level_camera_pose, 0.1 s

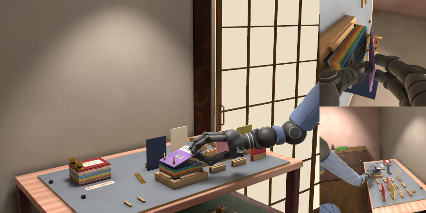R 121 436 1335, -98 16 -8, -14 -98 -13, 0, tips 0 -12 176, 15 10 178, -15 10 178. Base. Camera 552, 0 20 98, 100 2 0
R530609584402516492486402487000t500500500i500500500m500500500 B500500500

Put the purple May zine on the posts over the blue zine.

R530609584402516492486402487003t500497500i500503500m500503500
